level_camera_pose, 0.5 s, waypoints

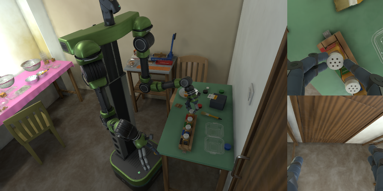R -50 850 550, 44 72 -54, -36 -41 -84, 126, tips 0 -75 146, 12 74 147, -12 74 147. L 261 973 1035, -1 100 -1, 56 0 -83, 30, tips 0 25 145, 12 -22 146, -12 -22 146. Base. Camera 1091, -7 61 79, 99 11 0
R487712388544572446464459416126t500500500i500500500m500500500 L565743509499600499556500417030t500500500i500500500m500500500 B500500500

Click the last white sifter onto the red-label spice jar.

R487713388 L565743509499600499556500417039t500504500i500495500m500495500
